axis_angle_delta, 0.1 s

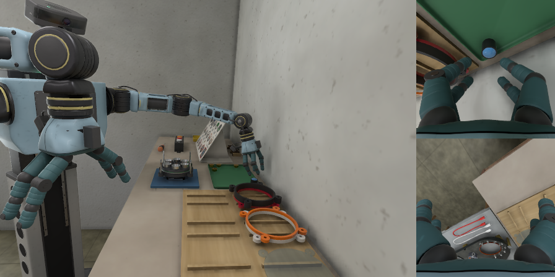R 557 -234 233, 0 0 -100, -7 100 0, 112, tips 19 -85 119, 19 84 120, -19 84 120, -19 -84 120. L 626 491 78, 36 -1 -93, 0 100 -1, 43, tips 18 30 131, 19 -30 131, -19 -30 131, -19 30 131. Base. Camera 909 -428 422, -49 84 -23, 86 51 5

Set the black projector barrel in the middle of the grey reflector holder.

right position: -0.1 0.0 0.0; rotation: 0.86 0.50 -0.04 0.1; thumb: 0.0 0.0 0.0; index: 0.0 0.1 -0.1; middle: 0.0 0.1 -0.1; ring: 0.0 -0.1 -0.1
left position: 1.3 0.8 -0.5; rotation: 0.14 -0.10 0.98 5.7; gripper: 4.3; thumb: 0.0 0.1 0.0; index: 0.0 0.0 0.0; middle: 0.0 0.0 0.0; ring: 0.0 0.0 0.0
base: 0.0 0.0 0.0
